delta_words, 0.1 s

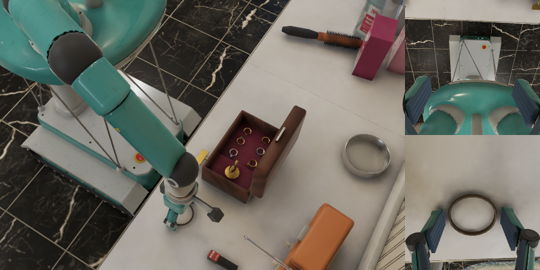R -21 1078 417, -1 100 0, -53 0 -85, 70. L 71 690 809, 0 100 0, -52 0 -86, 96. Camera 1091, 2 86 51, 100 -3 0

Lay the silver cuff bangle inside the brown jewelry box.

R right 0 tipaway 0 close 15
